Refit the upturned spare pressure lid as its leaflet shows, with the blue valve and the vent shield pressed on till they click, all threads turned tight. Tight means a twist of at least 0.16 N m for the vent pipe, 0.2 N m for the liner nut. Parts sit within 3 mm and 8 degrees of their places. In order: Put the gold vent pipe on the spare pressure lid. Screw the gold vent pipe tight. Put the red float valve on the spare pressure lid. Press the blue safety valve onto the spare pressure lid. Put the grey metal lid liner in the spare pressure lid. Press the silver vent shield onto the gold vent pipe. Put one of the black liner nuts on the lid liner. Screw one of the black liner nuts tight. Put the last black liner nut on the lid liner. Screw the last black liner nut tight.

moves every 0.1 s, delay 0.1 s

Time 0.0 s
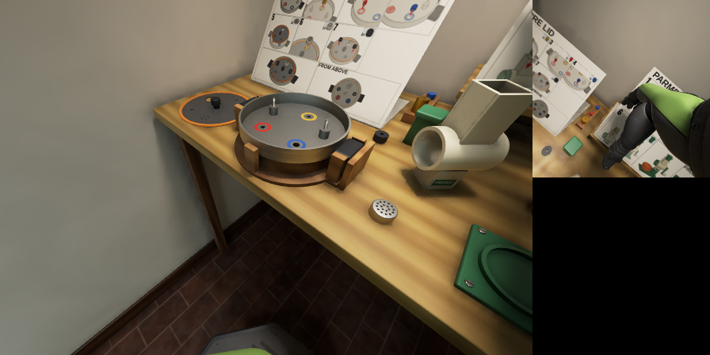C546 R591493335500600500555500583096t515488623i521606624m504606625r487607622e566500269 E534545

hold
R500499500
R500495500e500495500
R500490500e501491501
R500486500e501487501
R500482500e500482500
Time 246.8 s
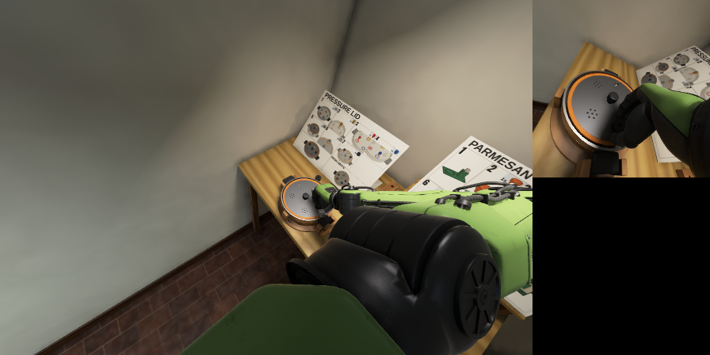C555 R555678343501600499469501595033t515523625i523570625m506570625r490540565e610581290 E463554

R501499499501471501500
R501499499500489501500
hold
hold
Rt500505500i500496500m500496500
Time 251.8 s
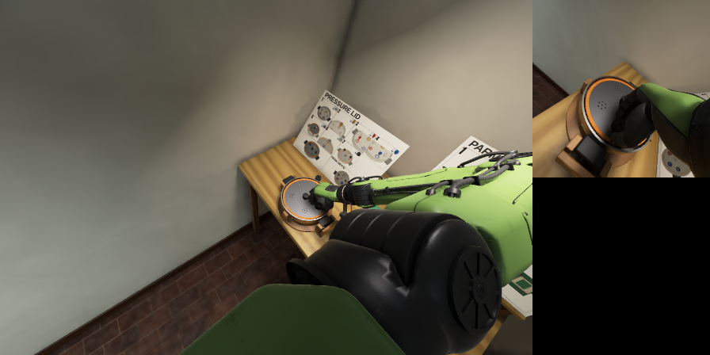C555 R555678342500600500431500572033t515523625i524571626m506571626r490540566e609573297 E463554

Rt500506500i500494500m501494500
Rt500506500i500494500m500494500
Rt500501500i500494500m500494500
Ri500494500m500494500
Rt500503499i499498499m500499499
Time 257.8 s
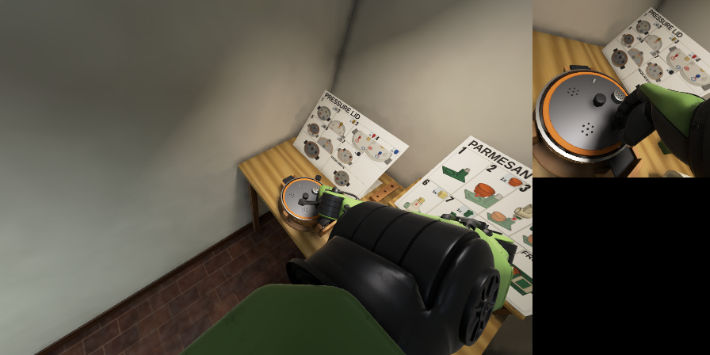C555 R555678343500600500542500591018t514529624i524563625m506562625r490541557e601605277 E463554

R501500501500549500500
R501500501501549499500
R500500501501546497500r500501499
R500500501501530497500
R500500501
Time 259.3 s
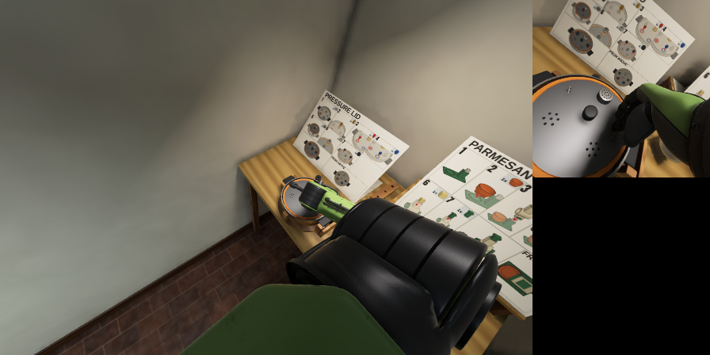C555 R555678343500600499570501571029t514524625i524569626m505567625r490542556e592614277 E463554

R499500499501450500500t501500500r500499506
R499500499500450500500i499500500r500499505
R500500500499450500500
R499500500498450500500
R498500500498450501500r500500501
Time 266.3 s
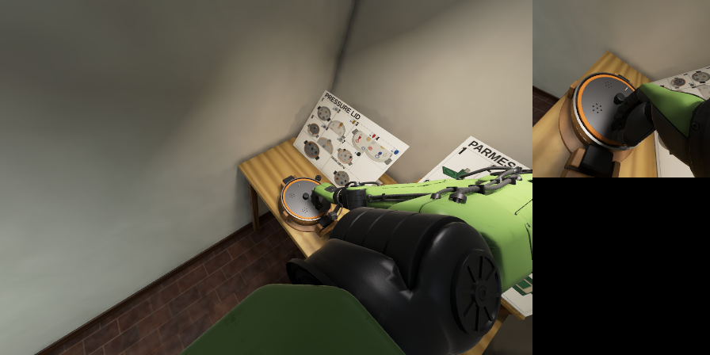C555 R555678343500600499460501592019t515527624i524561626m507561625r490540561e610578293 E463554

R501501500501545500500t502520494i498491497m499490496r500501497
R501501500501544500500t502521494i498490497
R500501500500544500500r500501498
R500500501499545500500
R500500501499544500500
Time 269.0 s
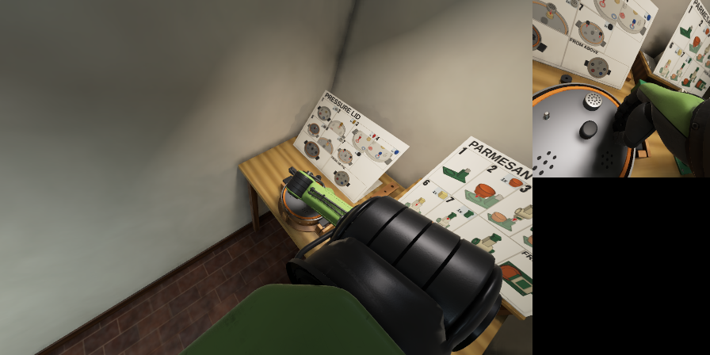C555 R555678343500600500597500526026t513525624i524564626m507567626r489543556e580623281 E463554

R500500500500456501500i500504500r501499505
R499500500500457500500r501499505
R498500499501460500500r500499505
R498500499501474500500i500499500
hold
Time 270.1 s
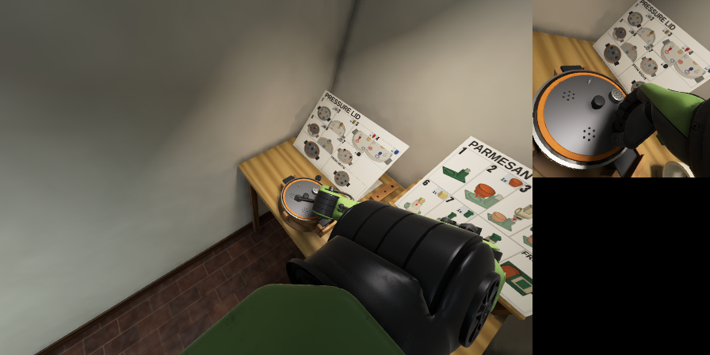C555 R555678343500600500544500590033t515523624i524570626m507571625r490540566e600606277 E463554

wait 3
Rt500504501i500494500m500496501
hold
Rt500505500i500494500m500495500
Rt500506500i500494500m500494500
Rt500506500i500494500m500494500
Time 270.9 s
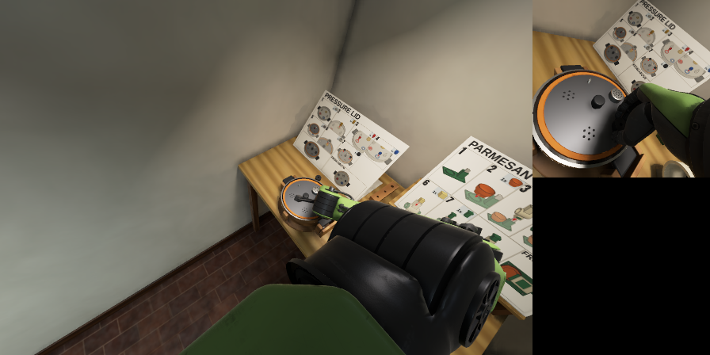C555 R555678342500600499544501590024t515526625i524564626m507567626r490540566e600606276 E463554

Rt500500499m500494500
Rt501514496i498493498m499494497r500500499
R500500500t503528490i497487495m499488494r500500497
Rt505538483i497482492m499484491
Rr500500497
R500499500500503500500t504537483i496482493m499483492r500500497
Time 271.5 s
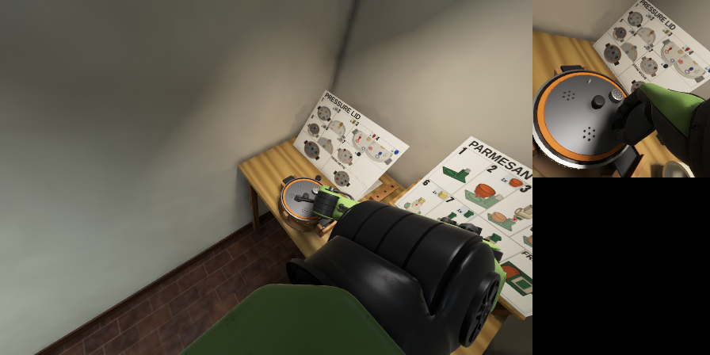C555 R555678342500600500544501590017t515529624i524560626m506562625r490540563e600606276 E463554

R500499500500507500500
R500500500500511500500r500501497
R500500500500513500500
R500500499500513500500t507537483m498481491r500501497
R500500499500512500500
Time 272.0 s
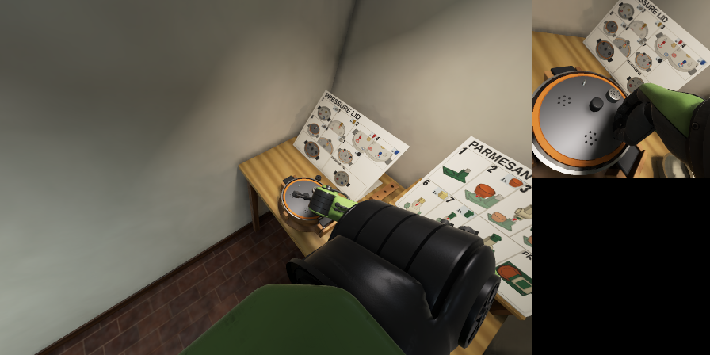C555 R555678343499600499556501583016t512530624i524559626m507563626r490541559e597610276 E463554

R501500499500513500500
R501500499500513500500t510537484r500501498
R500500499499513500500
R499499499499513500500t512536484r500501499
R499499499500513500500
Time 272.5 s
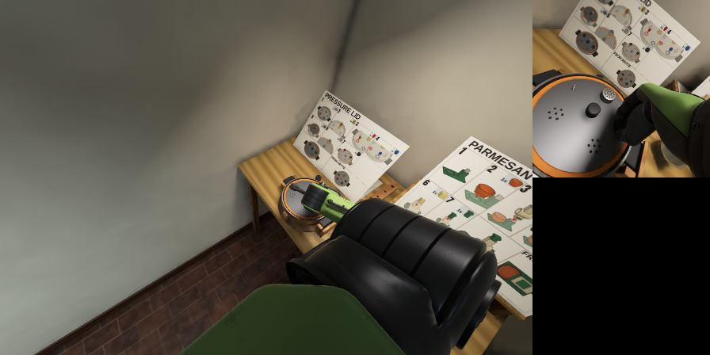C555 R555678343499600499574501568015t509531624i524558625m505563626r490543556e592615277 E463554

R500499499500512500500t514536484m501480490
R499499499500512500500
R499499499500513500500
R499500499500513500500t516537483
R499499499500513499500t517537483m496478489
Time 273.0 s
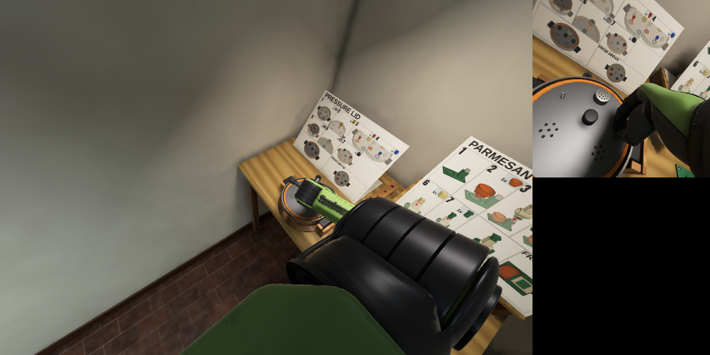C555 R555678342499600500587501550015t508531624i524558625m509564626r490543556e586619278 E463554

R499499499500510499500
R499499499500506500500t518537483
hold
Rt519537482
hold
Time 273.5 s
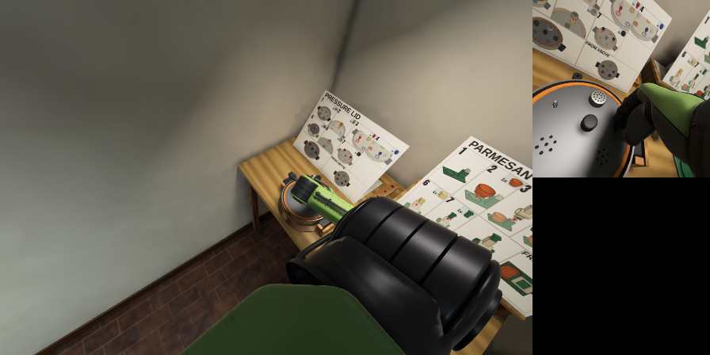C555 R555678342499600500593501537015t508531624i524558625m507564626r490543556e583621279 E463554

R499499499500503500500t520537482i496484492
R499500500500508499500
R499500500500511499500
R499499500500512499500
R499499499500510499500
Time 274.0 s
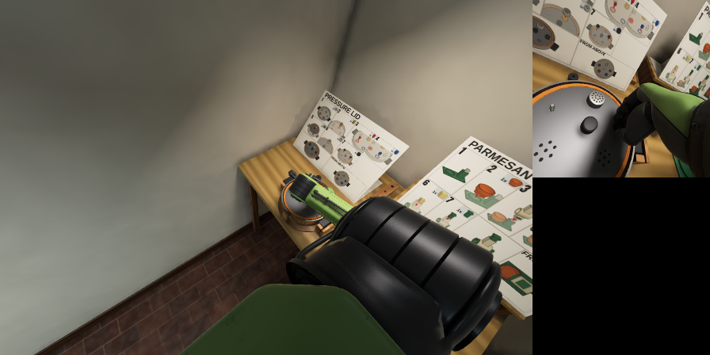C555 R555678342500600500596500529016t512531624i524558625m507564626r490543556e580622280 E463554

hold
hold
Rt518537482
hold
hold
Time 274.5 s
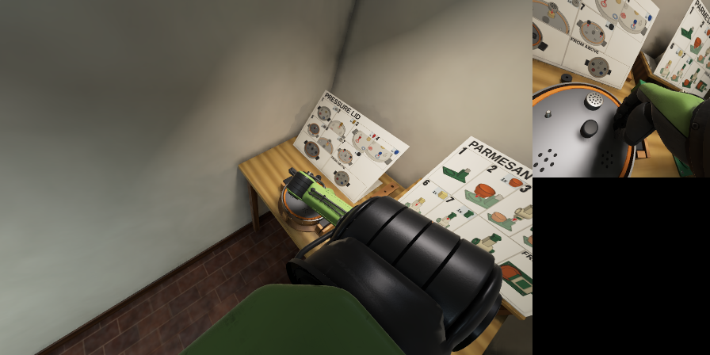C555 R555678342501600500598499522016t512531624i524558625m507564626r490543556e578623281 E463554

hold
R499499500501502500500
hold
hold
R500498499t514529489i497487495m498482492
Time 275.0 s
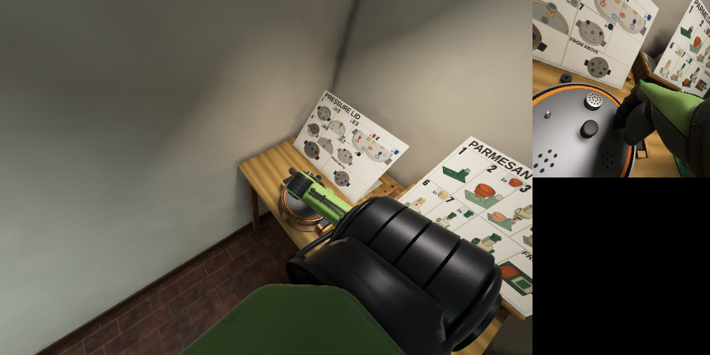C555 R555678342501600501598499521016t513530624i524558625m507564626r490543556e578623281 E463554

R501498498t505510498i499495499m499494498
R501498498500501499500t500499500i500501500m501501500
R501498498500498500500t500498500i500502500m501502500
R501499498499485501500t501498500i499503500m501503500
R501500499499470502500t501497500i499504500m500504500
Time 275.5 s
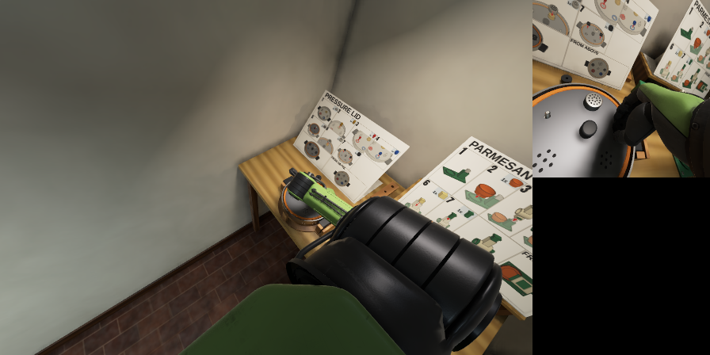C555 R555678342501600501597499525022t512527625i525561626m507566626r490543556e579623281 E463554

R500500499499462501500t502494499i500510499m500506499r500498504
R500500499500460501500i500509499m499503499r500499505
R499500500500460500500t502498500i500505500r500499505
R499500500501463500500r500499506
R499500499501476500500t501501500m500499500
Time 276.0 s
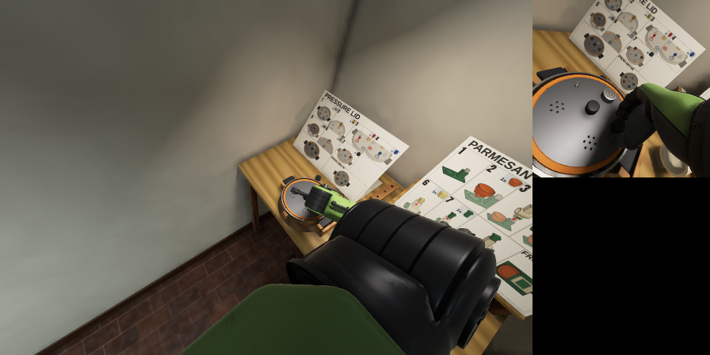C555 R555678342500600499559501580034t514522624i524571625m506571625r490541561e595612276 E463554

Rt500501500r500499504
R499500500500499500500t500501500
R499500500
hold
hold
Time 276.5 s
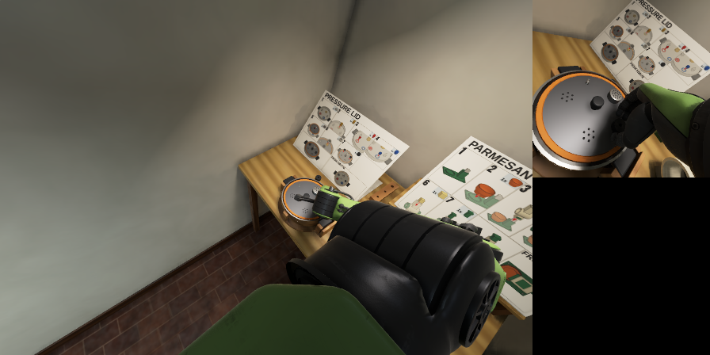C555 R555678342500600500547500588032t515523624i524571625m506570625r490540566e600606276 E463554

hold
R500501500
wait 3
Rt500504500i499495500m500495500
hold
Rt500504500i500495500m500495500
Rt500504500i500495500m500495500
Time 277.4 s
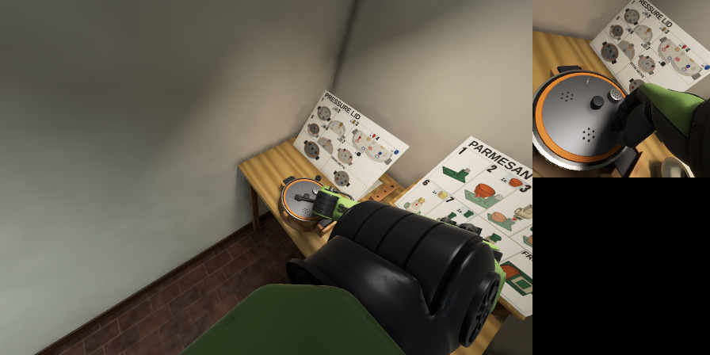C555 R555678342500600500548501588026t515526624i524567625m506567625r490540566e600606276 E463554

Rt500499500i500495500m500495500
Ri500495500m500495500
Rt501508498i499497499m500497498
Rt502524493i498490496m499491495r500500497
Rt504536486i497484493m499485492
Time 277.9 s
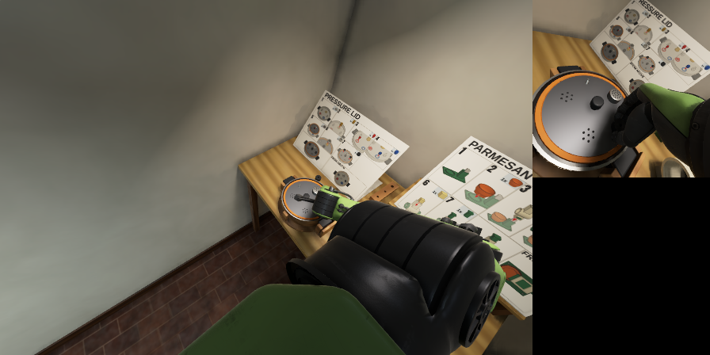C555 R555678342500600500548501588021t515526624i524562626m506562625r490540566e600606276 E463554

Rt505538484i497482493m499483492r500500497
R500500500500503500500t505537483i497481492r500500497
R500500500500508500500m499482491
R500500500500512500500r500500497
R500500500500514500500r500501497
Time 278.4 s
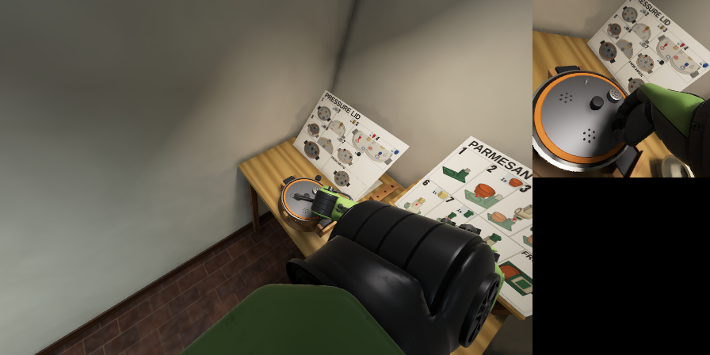C555 R555678342500600499552501585017t513530624i523562625m505561625r490540561e599608276 E463554

R500500500500514500500
R500500500500514500500t509536483r500501498
R500500499500514500500
R500500499500514500500r500501498
R500500499500514500500t513536483
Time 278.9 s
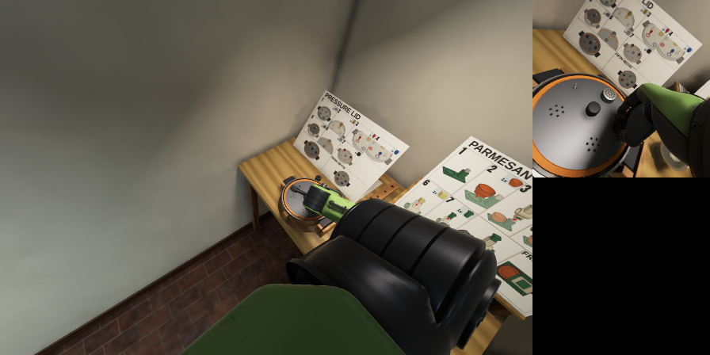C555 R555678342499600499571501570016t508530623i523560625m503561625r490541557e593614276 E463554

R500500499500514499500
R500500499500514499500t516537483i498484493r500501499
R500500499500515499500
R500499499500515499500
R499499500501514499500t519536483i496484493
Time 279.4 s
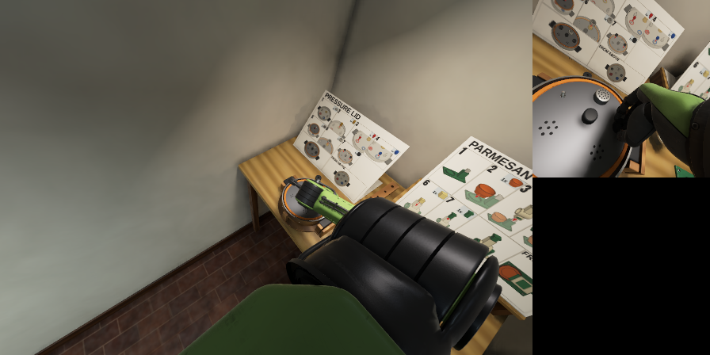C555 R555678342499600499586501551014t506531623i525558624m503561625r490543556e587619278 E463554

R499499501501511500500
R499499500500506500500
Rt520536483i494483492
hold
hold
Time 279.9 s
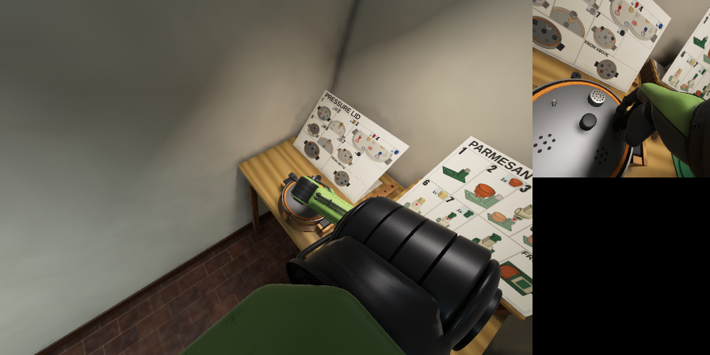C555 R555678342500600500593500537014t507531623i525559624m503561625r490543555e583621279 E463554

R500500499500506500500
R499500499501511499500
R499500499501514499500
R499500499500513499500
R500500499500509499500
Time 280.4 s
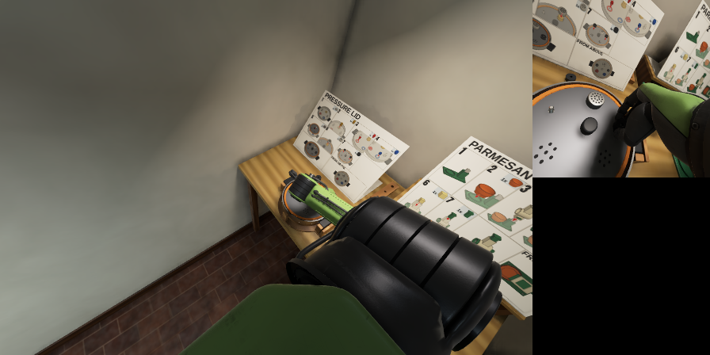C555 R555678342500600501596499526015t513531624i522560624m502562625r490543555e580622280 E463554

hold
hold
Rt511528489i499487495m503483492
Rt504510498i500495499m501495498
Rt500499500i499501500m499501500
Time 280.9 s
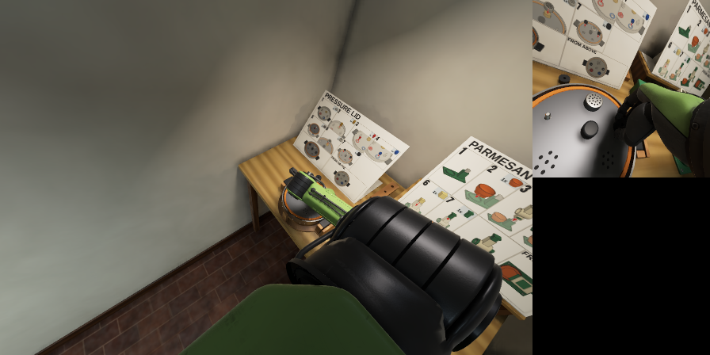C555 R555678342501600500598499519015t512530624i523560624m503562625r490543555e579623281 E463554

R500500500t500498500i498502500m499502500
Rt500497500i499504500m499503500
Rt501497500i499504500m499504500
Rt502490500i500512500m501510500r500498504
Rt503492500i501513500m503508500r500499505
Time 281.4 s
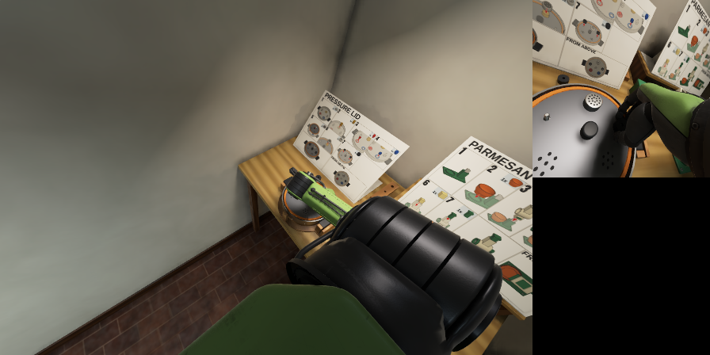C555 R555678342501600501598498519024t511526624i522564625m502566625r490543555e578623281 E463554

Ri501507500r500500506
Rt502499500i501501500m503501500r500499506
hold
Rr500499503
hold
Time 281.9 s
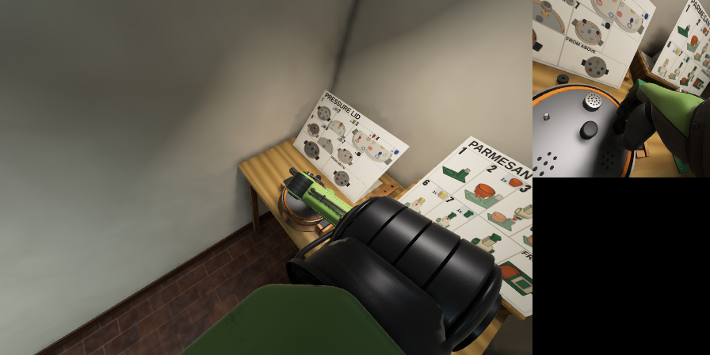C555 R555678342501600501598498519041t515519624i524575625m506574625r490541564e578623281 E463554

hold
R500494500500499499500t500501501
R500487500501496499500
R500480500502492499500r500500501
R501478500502487499500
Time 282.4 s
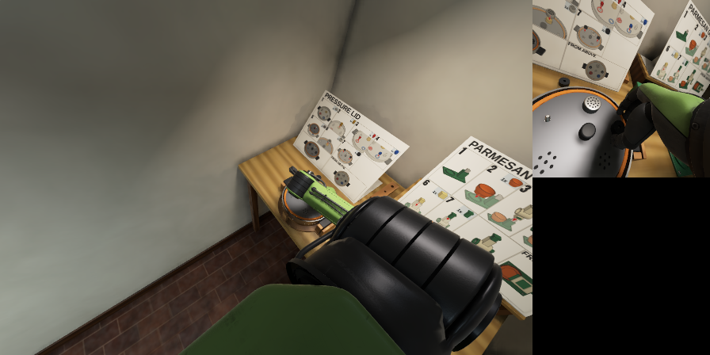C555 R555675342502600502597497522040t515519625i524574625m506574625r490540566e580623281 E463554

R506482504504484498500
R511490509506482498500
R515494513506482498500
R516495514505482497500
R516496515504481496500
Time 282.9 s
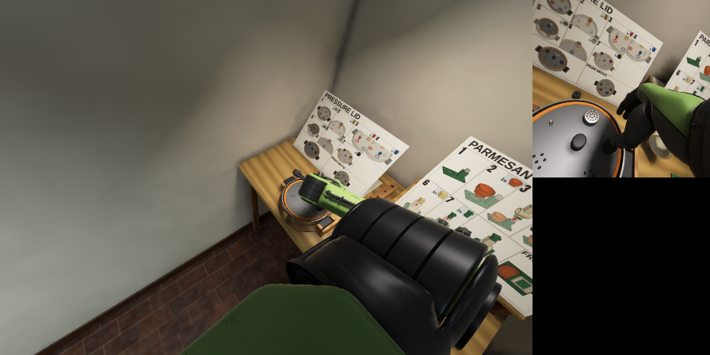C555 R560668346504599511586491550040t515520625i524574625m506574625r490540566e592613282 E463554

R516498515503481496500
R516499515501481495500
R516500515500481494500
R516502515499482494500
R515503514498482494500
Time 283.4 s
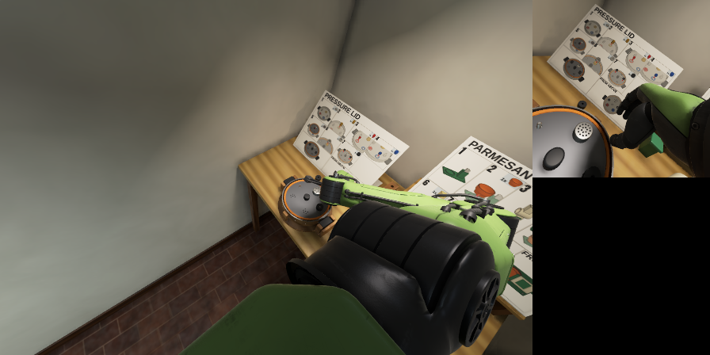C555 R569667355508599515562483576040t515520625i524574625m506574625r490540566e604595287 E463554

R514504513497482494500
R514504512496482493500
R513505511495482493500
R512506511495482493500
R511506510495483494500
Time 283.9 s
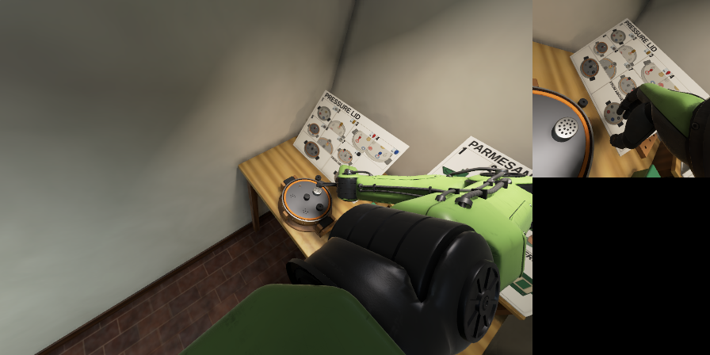C555 R577670361515598512532484593040t515520625i524574625m506574625r490540566e608582294 E463554

R511506509495483494500
R511506508495482494500
R510506508495483495500
R506503505497489497500
hold
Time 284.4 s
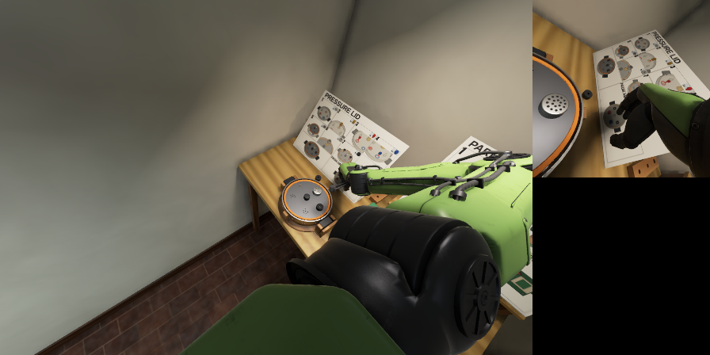C555 R583673366522597509500491600040t515520625i524574625m506574625r490540566e608576299 E463554

hold
hold
R500500500
B501500501
B508500505
B522500513
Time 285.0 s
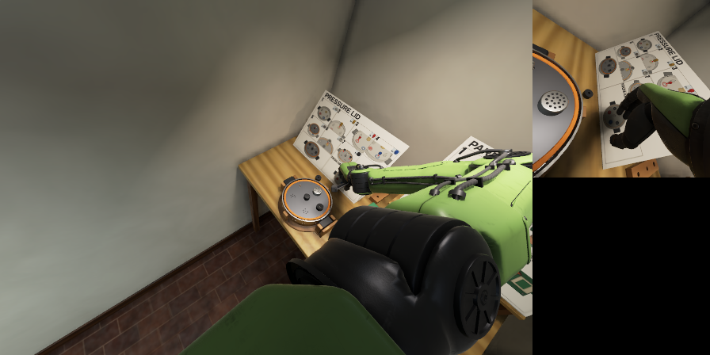C555 R583673366522597509499491600040t515520625i524574625m506574625r490540566e608575299 E463554

B537501523
R495501504 B549501531
B556502535
B558502536
B555502533
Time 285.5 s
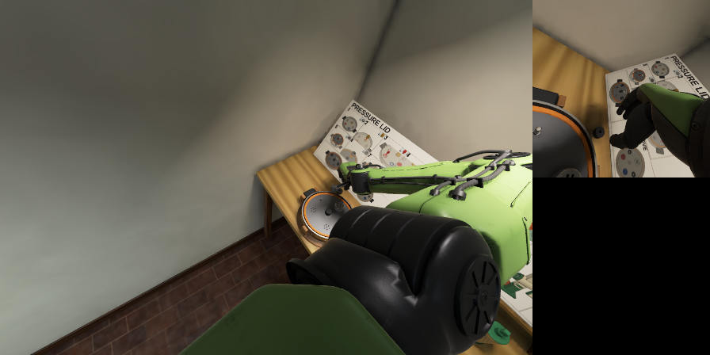C555 R583673366522597509499491600040t515520625i524574625m506574625r490540566e608575299 E463554

B545501526
B532501519
R503499497 B517500510
hold
hold
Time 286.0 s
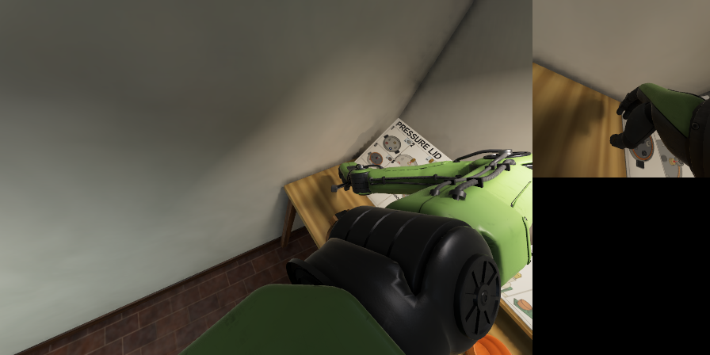C555 R583673365523597509499492600040t515520625i524574625m506574625r490540566e609575298 E463554

hold
R499500501
hold
hold
hold
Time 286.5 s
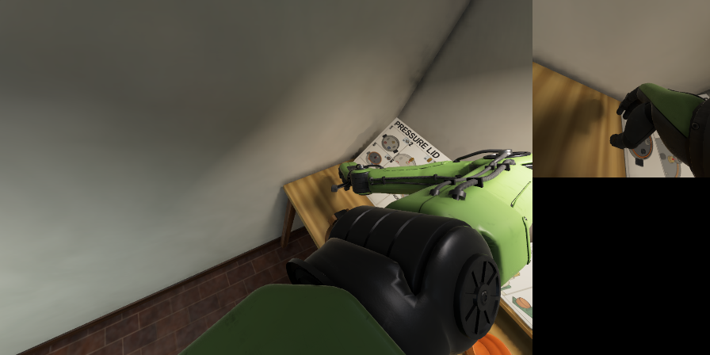C555 R583673366522597509499491600040t515520625i524574625m506574625r490540566e608575299 E463554

hold
R503504499498493498500
R506509499495485496500
R508510499494482496500
R509509498495482496500
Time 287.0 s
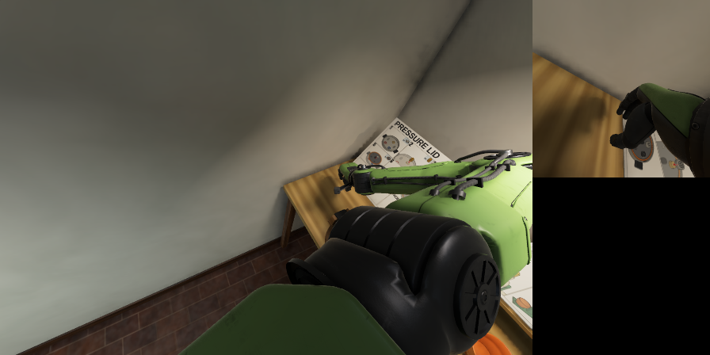C555 R584674366524597508492493599040t515520625i524574625m506574625r490540566e608575299 E463554

R509509497496482496500
R510509496496482497500
R510508495496482498500
R511508495497481498500
R511508494498481498500
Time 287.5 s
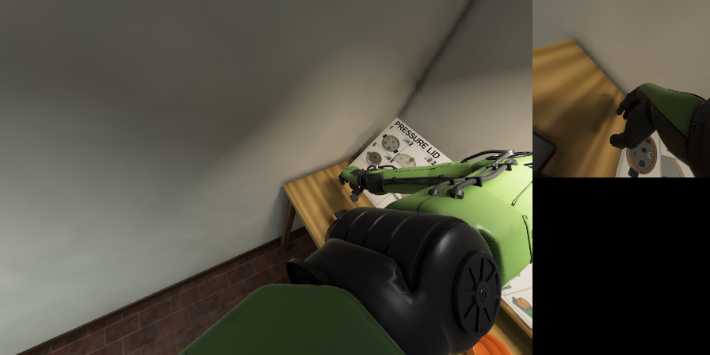C555 R589680364527596509456504590040t515520625i524574625m506574625r490540566e609574298 E463554

R512507493498481498500
R514506491499481499500
R516505489499481499500
R520505484499482501500
R525504479498483502500
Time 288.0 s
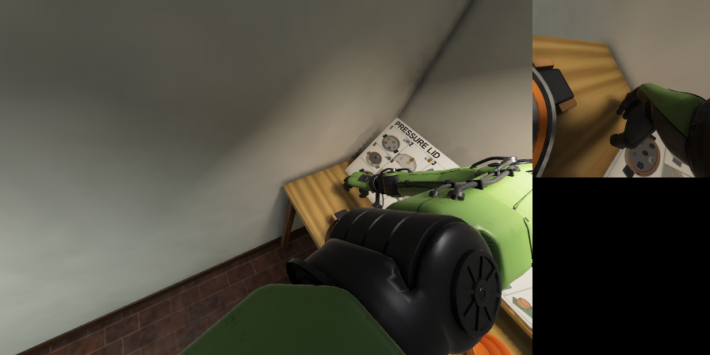C555 R596683360526595516428508569040t515520625i524574625m506574625r490540566e609576296 E463554

R531503472497488506500
R534501467496495511500
R529501469495504513500
R521501475495509513500
R510501486497507508500
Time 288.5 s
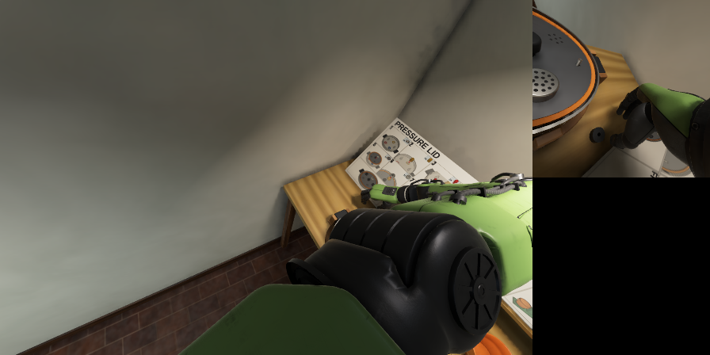C555 R611685346510599514418500557040t515520625i524574625m506574625r490540566e611580289 E463554

R503501495
hold
hold
hold
R499501499498504501500
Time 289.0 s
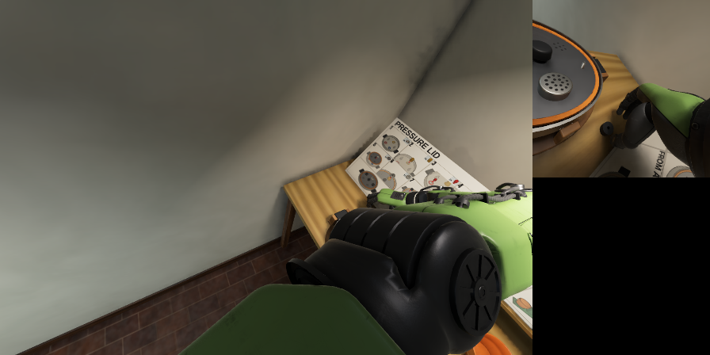C555 R614685343504599511422496562040t515520625i524574625m506574625r490540566e611582286 E463554

R499504499496509502500
R498506498496512502500
R498507498496512502500
R499508499497512501500
R500508500498512501500
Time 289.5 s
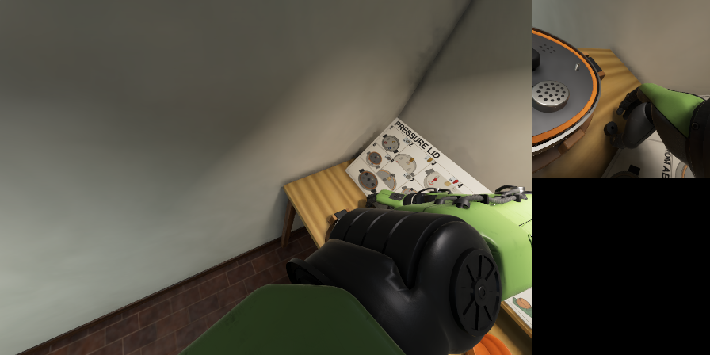C555 R613688342502600505432498573040t515520625i524574625m506574625r490540566e611583285 E463554

R500509500498513501500
R500509500498513501500
R499510500499513501500
R499510500499512501500
R500506500499508501500
